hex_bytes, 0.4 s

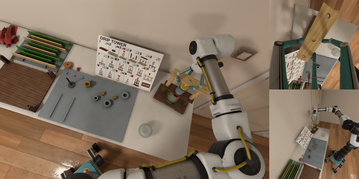R 348 686 337, 2 100 -1, -50 0 -87, 67, tips 0 -47 199, 32 19 199, -30 19 199. Base. Camera 1001, 10 92 37, 99 -10 0

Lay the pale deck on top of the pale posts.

7FC802868800800800B3F800800800800800800800800800800800800
